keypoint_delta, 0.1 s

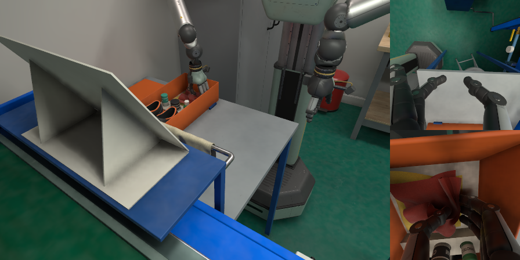R -19 665 1122, 3 100 -2, 81 -4 -59, 13, tips 0 -16 145, 23 15 146, 0 15 147, -23 15 146. L 376 527 744, -1 100 0, -61 0 -79, 33, tips 0 26 145, 23 -98 133, 0 -24 147, -23 -99 132. Base. Camera 711, -3 61 79, 100 5 0

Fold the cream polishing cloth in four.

R499500501500500501507498495t500498500i500502500m500502500r500502500 L500500500503500503497500496t500499500i500496496m500501500r500496496 B500500500
